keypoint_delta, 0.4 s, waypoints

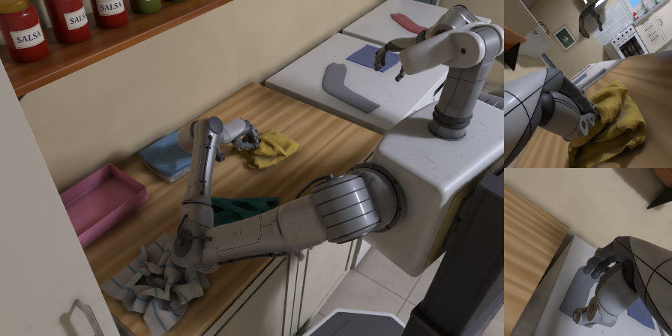R 448 711 1270, -12 99 12, -69 -17 70, 59, tips 12 13 134, 25 88 135, 6 89 136, -12 89 131. L -7 863 1071, 38 87 32, -66 50 -56, 0, tips 20 -54 129, 25 -60 135, 6 -61 135, -11 -55 131. Base. Camera 915, 0 67 75, 100 0 0

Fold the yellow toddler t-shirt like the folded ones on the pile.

R500500500503501497497499503t500500500i500500500m500500500r500500500 L496507496497501499503497504t502478487i496521489m500513494r500500500 B500500500
